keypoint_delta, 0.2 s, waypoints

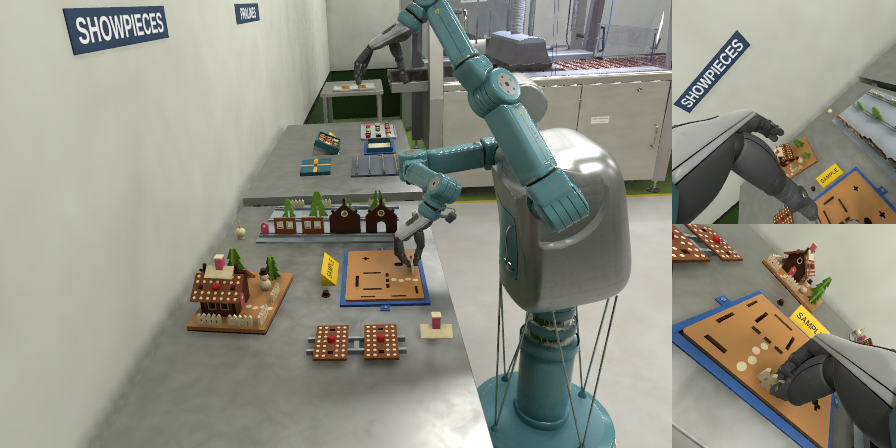R 169 671 1291, 8 100 -4, -100 8 3, 1, tips 15 38 125, 20 55 125, 4 55 126. L 106 187 1373, -6 100 0, 100 6 -5, 96, tips 15 12 123, 21 -106 124, 4 -106 125. Base. Camera 711, -2 39 92, 100 6 0

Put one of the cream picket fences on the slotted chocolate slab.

R511502495478503508487499508t501511497i500492497m500496498 L500500500 B500500500
